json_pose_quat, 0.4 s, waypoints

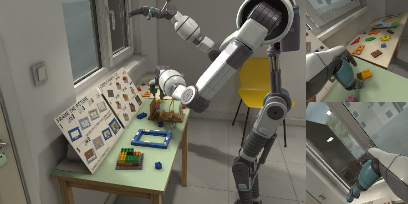R 823 -79 1348, 7 98 -21, 98 -3 19, 119, tips 21 -14 152, 30 130 154, 6 130 155. L 696 -63 803, -3 -16 -99, -92 38 -3, 38, tips 21 -18 153, 22 -98 155, 9 -54 93. Camera -134 1556 1510, 44 -81 -38, -89 -46 -3
{"right": {"position": [0.823, -0.079, 1.348], "rotation": [0.380, -0.514, -0.584, -0.500], "gripper": 0.119, "thumb": [0.021, -0.014, 0.152], "index": [0.030, 0.130, 0.154], "middle": [0.006, 0.130, 0.155]}, "left": {"position": [0.696, -0.063, 0.803], "rotation": [0.058, 0.553, -0.829, 0.058], "gripper": 0.038, "thumb": [0.021, -0.018, 0.153], "index": [0.022, -0.098, 0.155], "middle": [0.009, -0.054, 0.093]}}

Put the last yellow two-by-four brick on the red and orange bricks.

{"right": {"position": [0.822, -0.079, 1.348]}, "left": {"position": [0.696, -0.063, 0.790], "rotation": [0.059, 0.549, -0.832, 0.060], "thumb": [0.022, -0.018, 0.153]}}
